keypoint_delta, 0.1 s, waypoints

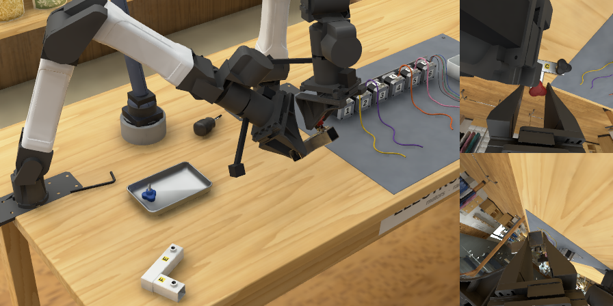R 144 889 1191, 81 58 9, -55 70 45, 25. L 177 832 1224, 16 97 -18, 64 4 76, 40. Camera 986, 1 60 80, 100 -2 0

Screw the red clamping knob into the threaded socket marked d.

R501499500493509504503495496 L515507530446506448497461434
